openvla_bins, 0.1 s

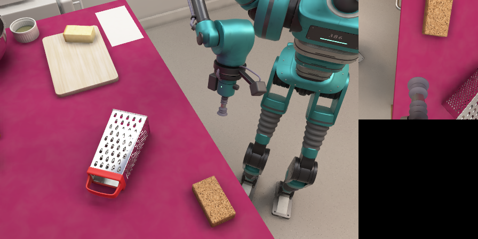R 100 -14 802, -7 85 52, -68 34 -65, 40. Camera 793, -1 -62 -79

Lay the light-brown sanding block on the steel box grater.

127 147 124 127 126 130 255
